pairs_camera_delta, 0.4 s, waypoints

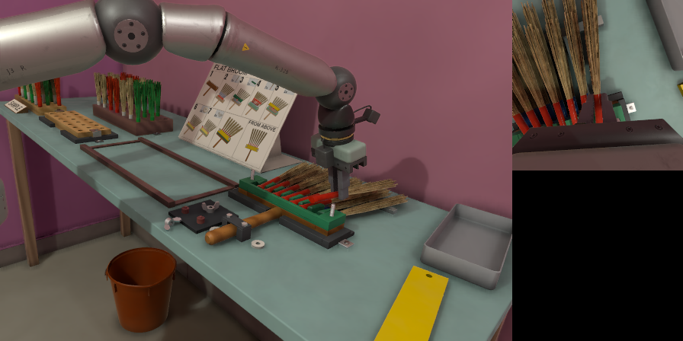R 175 44 792, 14 87 47, 53 33 -78, 12. Camera 373, 8 -94 -34

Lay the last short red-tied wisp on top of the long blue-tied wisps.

position x=+0 y=+7 z=+2 rotation rx=+0.0 ry=+0.1 rz=-0.1 grip=-12
